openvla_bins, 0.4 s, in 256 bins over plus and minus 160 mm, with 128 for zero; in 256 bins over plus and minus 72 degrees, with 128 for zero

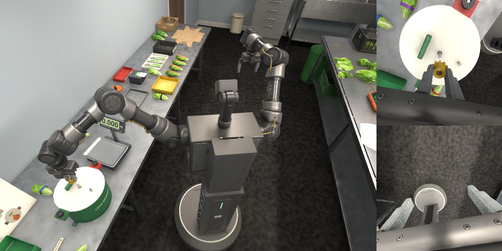R 404 -379 1441, -2 68 73, 99 -6 9, 110. L -541 245 974, -2 69 73, 100 4 -1, 23. Base. Camera 1146, 2 -68 -73

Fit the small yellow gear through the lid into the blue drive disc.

128 128 128 128 128 128 255 128 146 154 128 129 129 2 128 128 128
